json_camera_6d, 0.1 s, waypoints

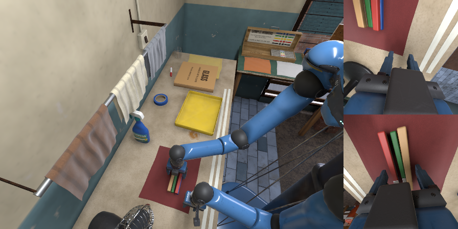R 27 325 997, 1 66 75, -96 -19 18, 78. L 87 441 876, -16 62 77, 95 32 -6, 40. Base. Camera 1845, -1 -66 -75
{"right": {"position": [0.027, 0.325, 0.997], "rotation": [-0.266, 0.727, -0.633, -0.964, -0.194, 0.182], "gripper": 0.078}, "left": {"position": [0.087, 0.441, 0.876], "rotation": [0.284, -0.718, 0.636, 0.946, 0.318, -0.063], "gripper": 0.040}, "base": [0.000, 0.000, 0.000]}

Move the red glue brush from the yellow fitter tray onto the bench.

{"right": {"position": [0.025, 0.338, 1.014], "rotation": [-0.273, 0.721, -0.637, -0.962, -0.200, 0.186], "gripper": 0.078}, "left": {"position": [0.087, 0.441, 0.876], "rotation": [0.284, -0.717, 0.636, 0.946, 0.318, -0.063], "gripper": 0.040}, "base": [0.000, 0.000, 0.000]}
